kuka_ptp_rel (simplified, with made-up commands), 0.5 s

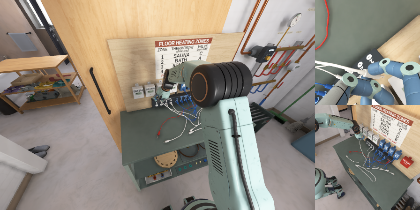R joints 4 29 83 16 42 -36, 634 -2 185, 35 15 -93, 86 34 38, 19, tips 0 28 100, 11 3 133, -12 4 134. Torso joints 277. Base. Camera 53 186 685, 72 -21 -66, -28 -96 0

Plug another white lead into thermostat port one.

PTP_REL {A1 -3.17, A2 10.20, A3 -4.99, A4 -11.96, A5 -7.14, A6 28.02}
GRIP(3.8)
